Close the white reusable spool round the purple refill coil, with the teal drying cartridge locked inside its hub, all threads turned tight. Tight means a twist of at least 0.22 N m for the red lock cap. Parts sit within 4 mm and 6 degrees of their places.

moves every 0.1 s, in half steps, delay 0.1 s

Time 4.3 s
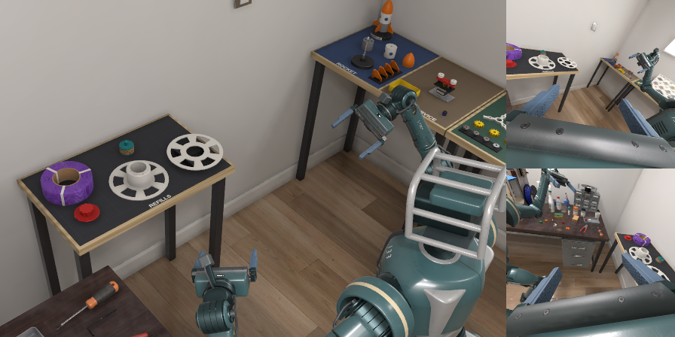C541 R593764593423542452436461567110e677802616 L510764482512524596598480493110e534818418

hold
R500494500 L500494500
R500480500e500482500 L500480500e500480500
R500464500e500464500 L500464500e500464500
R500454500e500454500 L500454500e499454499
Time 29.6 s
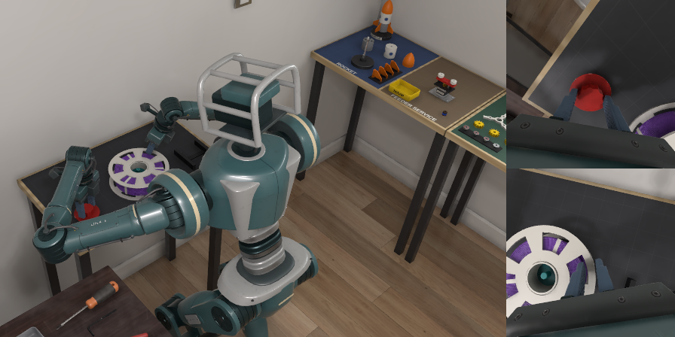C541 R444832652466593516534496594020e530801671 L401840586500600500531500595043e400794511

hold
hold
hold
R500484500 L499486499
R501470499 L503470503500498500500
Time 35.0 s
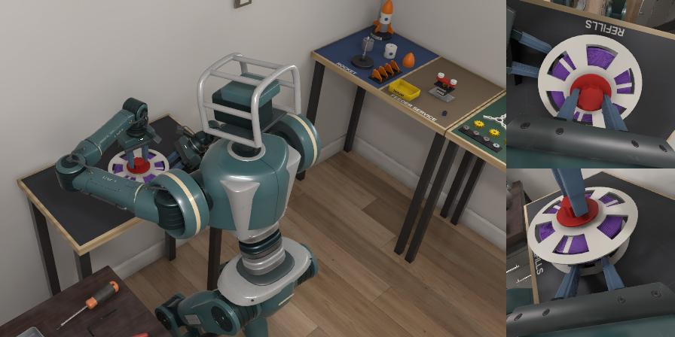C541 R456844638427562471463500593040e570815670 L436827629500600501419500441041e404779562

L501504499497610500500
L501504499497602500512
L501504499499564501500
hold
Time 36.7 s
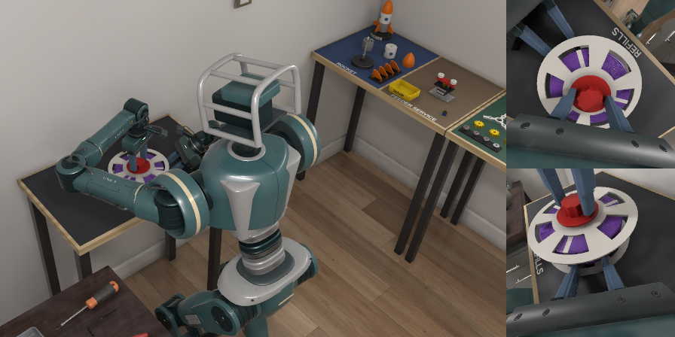C541 R457844638427562471463500593040e570815670 L436827629500600500473500404053e404780562

L499500501500392500500e500498500
L500500500501392501500
L500500500501392501500
L499502501501392499500
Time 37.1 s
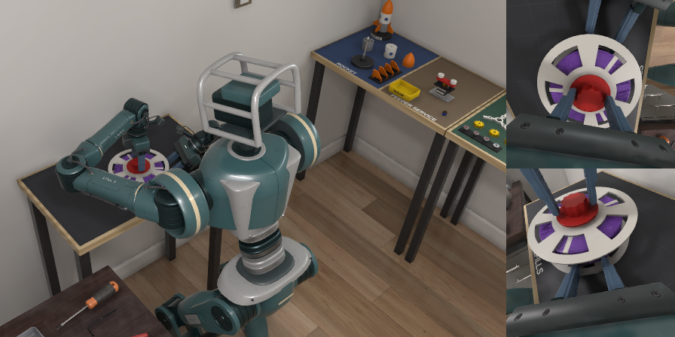C541 R457844638427562471463500593040e570815669 L436827629499600500552500415053e404780562

L499502501501390499500
L499500501500390500500
L500500500500390500500
L501502501500392500500
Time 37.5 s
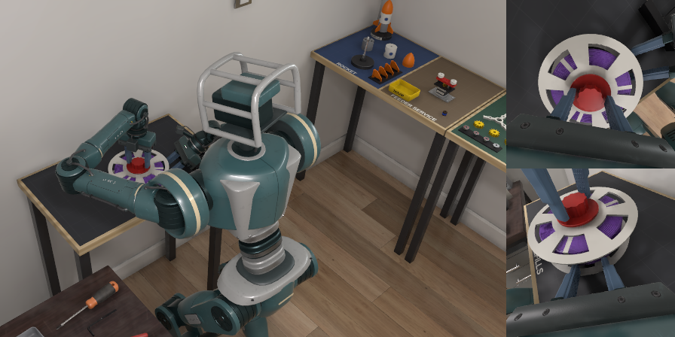C541 R457844638427562471463500593040e570815669 L436827629500600500598500481053e404782562

L500502500500392500500
L499500501500392500500
L499500501500392500500e499498499
L499502501500392500500
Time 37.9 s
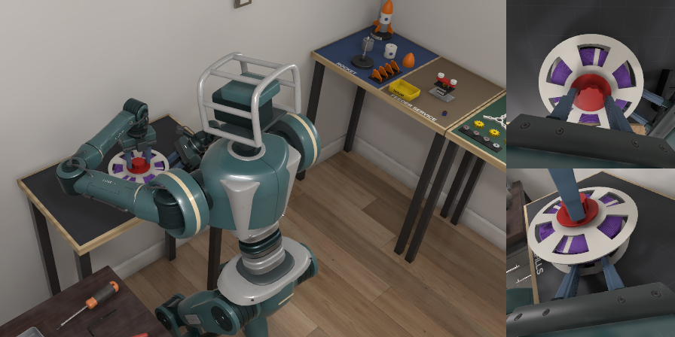C541 R456844638427562471463500593040e570815669 L436827629500600500581500559053e404783562

L499500501500396500476
L501500501500430500500
L501500501500468500500
L499502501500488500500
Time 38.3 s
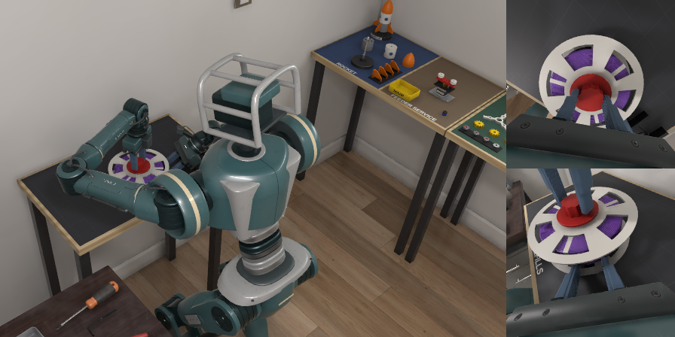C541 R456844638427562471463500593040e570815670 L436827629500600500531500595042e404783562

hold
hold
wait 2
L500502500500548500500
L500502500500594500500
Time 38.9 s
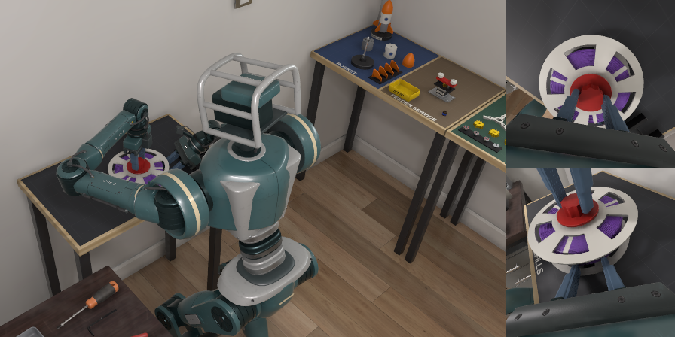C541 R457844638427562471463500593040e570815670 L436827629500600500528500596041e404783562

L500502500500608500500
L501502501500610500500
L501502501500610500500
L501502501500610500500
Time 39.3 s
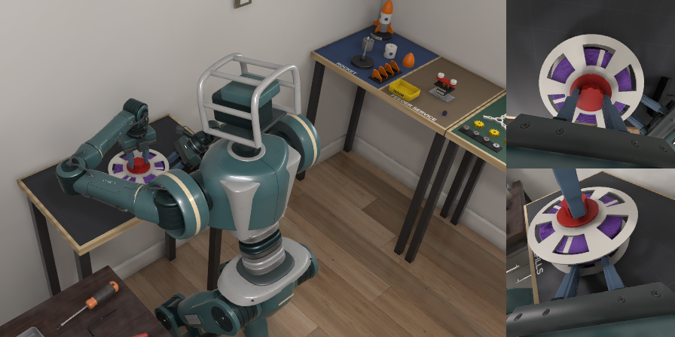C541 R456844638427562471463500593040e570815670 L436827629500600500587500550041e404782562

L501502501499610501500
L501502501499610501500
L501502501499612501500
L503502503499612501500
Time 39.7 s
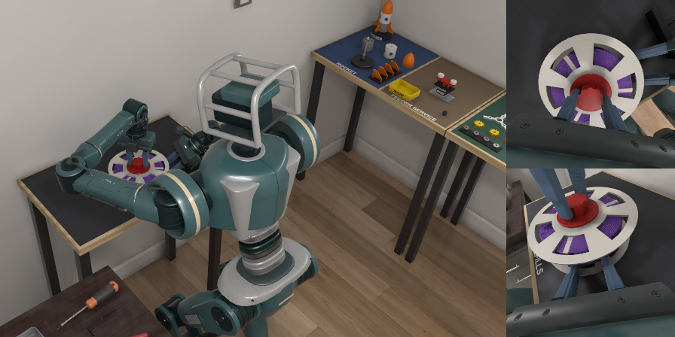C541 R456844638427562471463500593040e570815670 L436827629500600500596500470041e404781562

L504502501500610500500
L504502501500610500500
L504502501500612500500
L504502501499612499500
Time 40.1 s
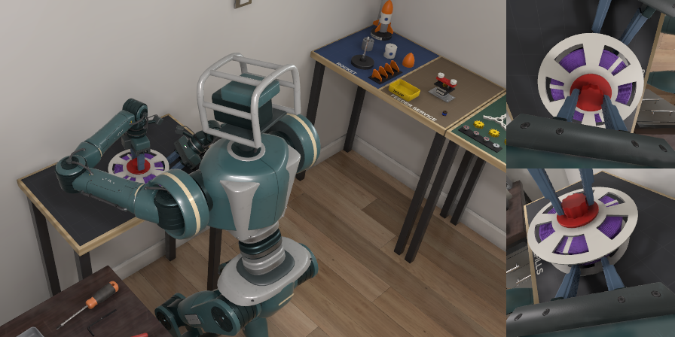C541 R456844638427562471463500593040e570815670 L436827629500600500542500409041e404780562

L503502500499610499500
L504502498500610500500
L504502498499610499500
L504502498499612499500
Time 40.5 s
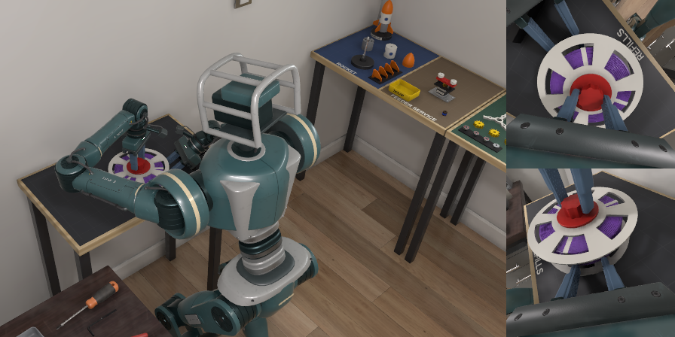C541 R456844638427562471463500593040e570815670 L436827629500600501461500408041e404780562

L503502500497610500500
L501502499497610500500
L501502499497610500500
L501502499499604501512
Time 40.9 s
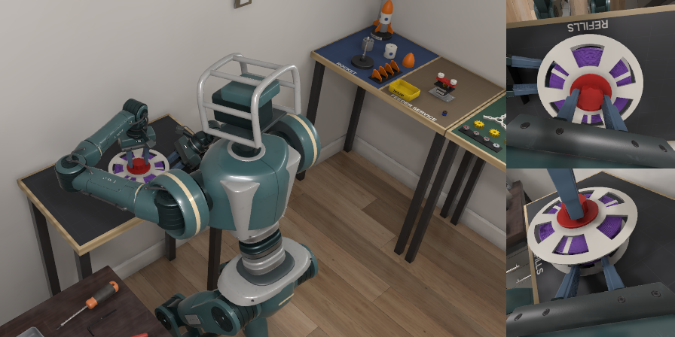C541 R456844638427562471463500593040e570815670 L436827629500600501405500468041e404779562

L501502499499564501500
L500502497499522501500
hold
L499500501500492500500
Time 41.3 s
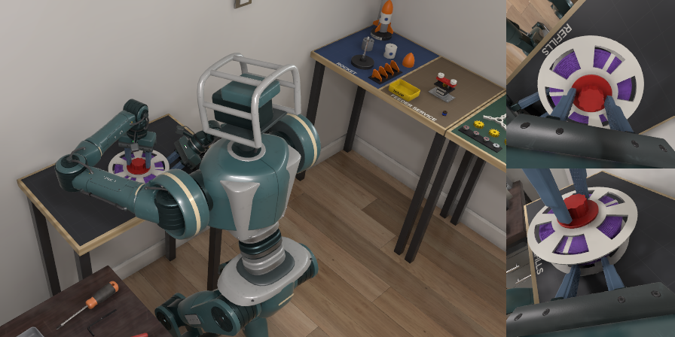C541 R457844638427562471463500593040e570815670 L436828629500600501401500517053e404779562

L499500501500456500500
L499500501500420500500
L499500501500402500500
L500500500500400500500
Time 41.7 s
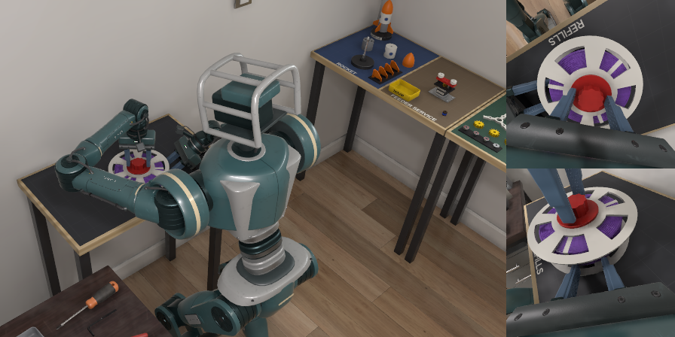C541 R457844638427562471463500593040e570815670 L436828629500600500401500486053e404779562

L500502500500400500500
L500502500500398500500
L500502500500398500500
L500500500500400500500
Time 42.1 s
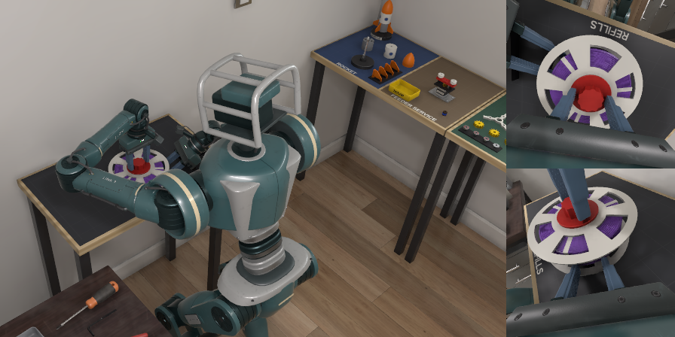C541 R457844638427562471463500593040e570815670 L436828629499600500439500421053e404780562

L499500501501400499500e500498500
L499502501501400499500
L499502501500398500500
L500502500500398500500
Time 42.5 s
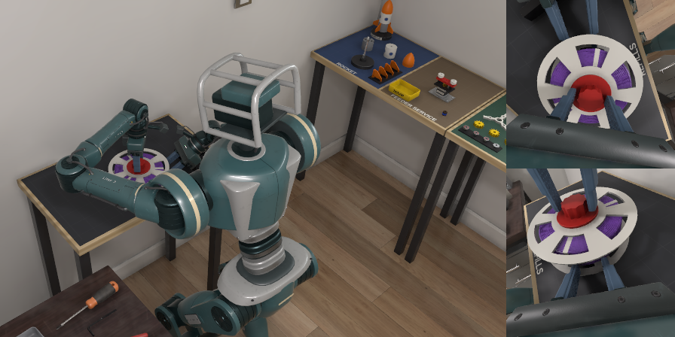C541 R457844638427562471463500593040e570815670 L436828629500600500510500401053e404780562

L500500500500400500500
L500500500500400500500
L500500503500400500500
L500500503500398500500
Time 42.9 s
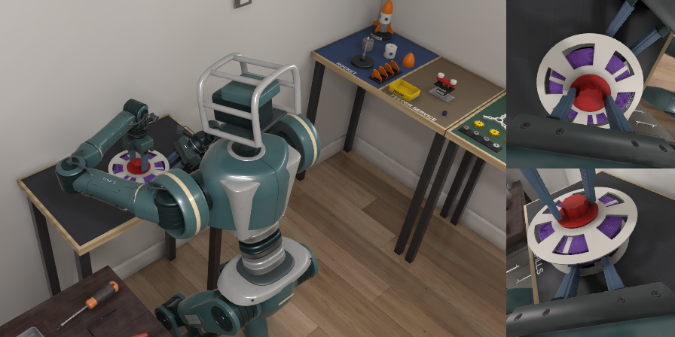C541 R456844638427562471463500593040e570815670 L436828629500600500577500436053e404781562

L500500500500400500500
L500502500500406500476
L499502501500434500500
L499500501500468500500
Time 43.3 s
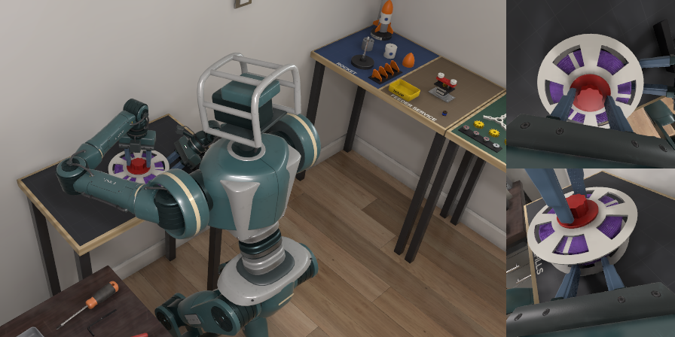C541 R457844638427562471463500593040e570815670 L436828629500600500600500505051e404783562

L500500500500488500500
hold
hold
hold
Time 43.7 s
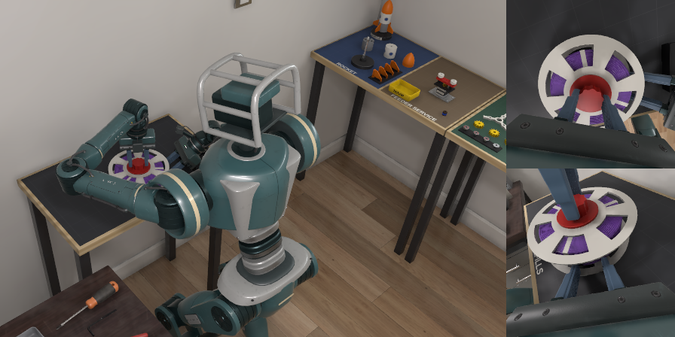C541 R456844638427562471463500593040e570815670 L436828629500600500598500521040e404783562

hold
L503500500500546500500
L501500499500592500500
L501500499500606500500
L501500499500608500500
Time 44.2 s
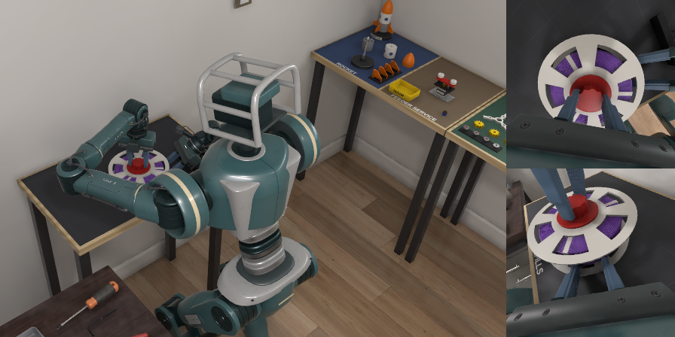C541 R456844638427562471463500593040e570815670 L436828629500600500598500478040e404782562

L501500499500608500500
L501500499500608500500
L501500499500608500500
L500500500500608500500
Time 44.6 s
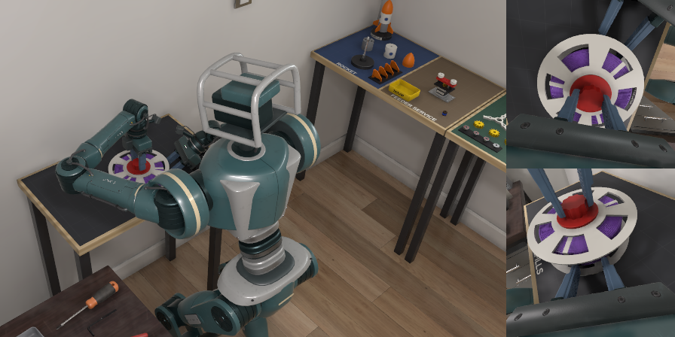C541 R456844638427562471463500593040e570815670 L436828629500600500552500415040e404781562

L500500500499608501500
L500500500499608501500
L500500500500608500500
L500500500497606500500
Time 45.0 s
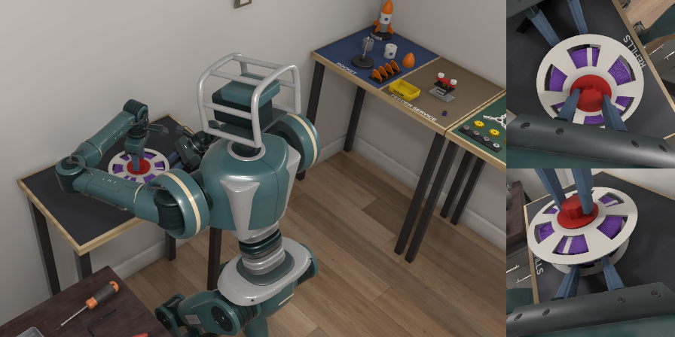C541 R456844638427562471463500593040e570815670 L436828629500600501474501404040e404781562

L500500500499606501500
L500500500499600501500
L500500500499580501500
L500500500499556501500
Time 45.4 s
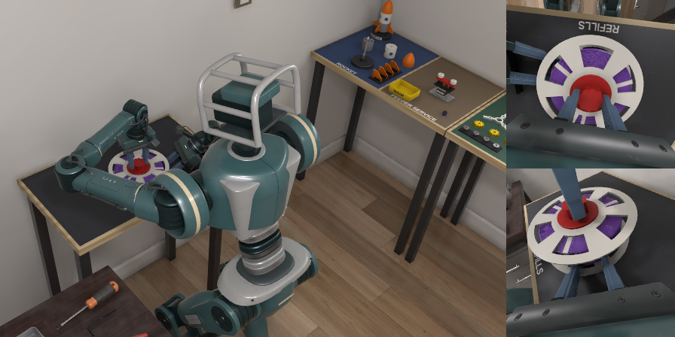C541 R456844638427562471463500593040e570815670 L436828629500600501414501448040e404780562

L500500500499538501500
L500500500499530501500
L500500500499530501500
R500500500500500500500 L500500500500496500500
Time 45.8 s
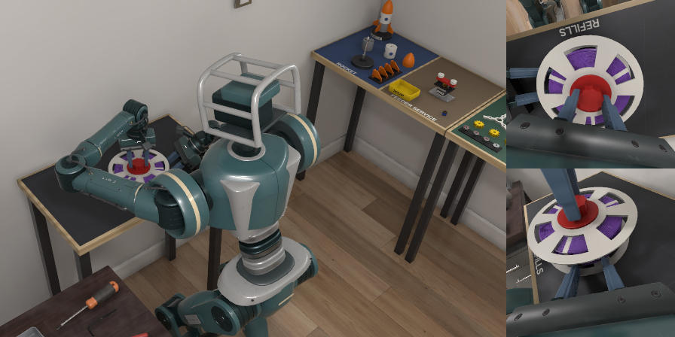C541 R456844638427562471463500593040e570815670 L436828629500600500403500474040e404780562

hold
hold
hold
hold
R499506501 L499500501500508500500
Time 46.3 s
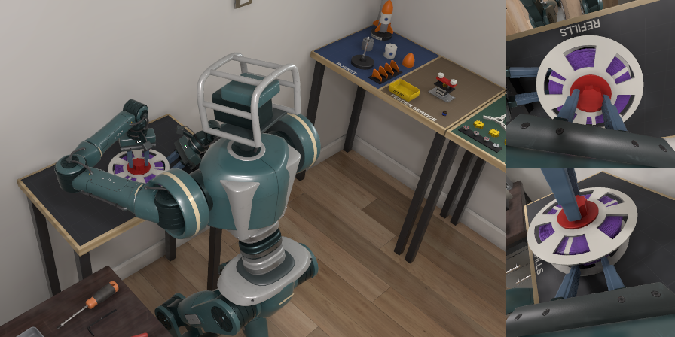C541 R457844638427561471463500593040e570815669 L436828629500600500405500470040e404780562

R499512501 L499500501500514500500
L500500500500512500500
hold
hold
